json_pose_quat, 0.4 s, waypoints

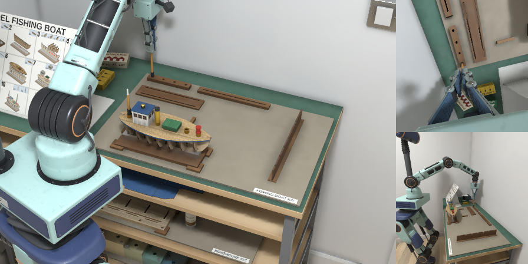R 614 281 940, 1 1 -100, -96 -29 -1, 5. Camera -630 -931 2017, 60 49 -64, 64 -77 0
{"arm": {"position": [0.614, 0.281, 0.940], "rotation": [0.005, -0.804, 0.595, -0.002], "gripper": 0.005}}

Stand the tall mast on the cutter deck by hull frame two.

{"arm": {"position": [0.614, 0.281, 0.945], "gripper": 0.000}}
